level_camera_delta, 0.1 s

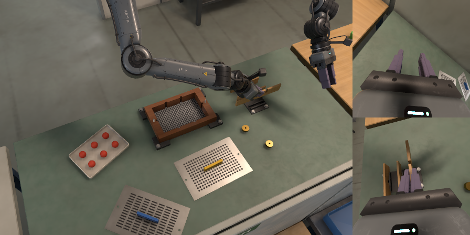R 336 982 767, 66 69 29, 40 0 -92, 7. L 566 878 726, 28 64 -71, -72 -35 -60, 42. Base. Camera 1087, 0 84 55, 100 0 0

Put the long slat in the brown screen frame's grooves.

R459489493500499499493 L499500500 B500500500
